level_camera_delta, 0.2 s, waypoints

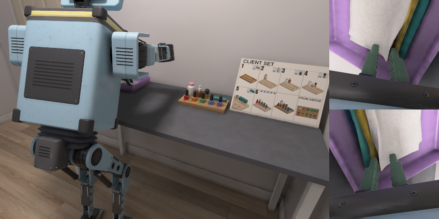R -235 472 1343, 21 88 43, 38 -48 79, 20. L -423 470 1444, 22 88 43, -39 48 -78, 20. Base. Camera 1314, 0 45 89, 100 -1 0

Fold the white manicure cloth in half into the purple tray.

R500495503500500500500 L502494502500500500500 B500500500
